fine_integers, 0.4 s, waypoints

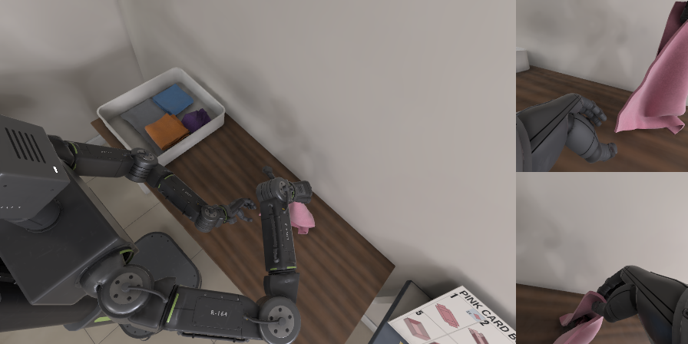R 589 -285 1042, 22 4 -98, 85 -49 17, 1, tips 15 34 104, 18 48 106, 4 47 105, -10 42 103, -24 44 92. L 482 -204 857, 39 -66 -64, -85 -53 3, 37, tips 12 -15 104, 18 -64 105, 4 -64 105, -11 -65 102, -23 -67 92. Base. Camera 188 -357 1828, 40 24 -89, 70 -70 13
58865,-28487,104153,26252,15431,3181,103,1468,3396,10353,1841,4775,10554,362,4743,10494,-1011,4206,10253,-2352,4359,9155,48247,-20405,85686,22084,-11990,10041,3680,1202,-1487,10397,1801,-6445,10515,378,-6410,10509,-1086,-6498,10215,-2283,-6650,9210,0,0,0

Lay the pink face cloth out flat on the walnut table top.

58856,-28493,104167,26250,15432,3179,0,1436,4616,9850,1691,3887,10253,389,4441,10379,-1012,4202,10255,-2346,4356,9155,51496,-22627,84279,22082,-11992,10042,3644,1257,-1730,10397,1751,-6338,10515,379,-6412,10506,-1082,-6446,10217,-2294,-6576,9208,1,-3,0
